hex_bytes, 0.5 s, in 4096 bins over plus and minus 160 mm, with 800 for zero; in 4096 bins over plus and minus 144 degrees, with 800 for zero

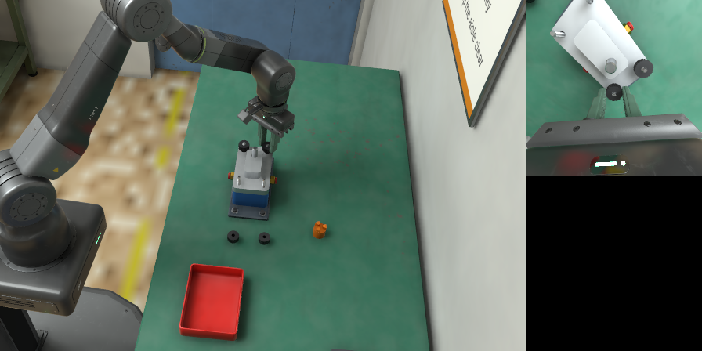R 78 1068 1048, 0 100 0, -75 0 66, 26. Base. Camera 1175, 5 75 66, 100 -6 0

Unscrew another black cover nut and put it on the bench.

7FC7FC80C8018005A6FF8800800800
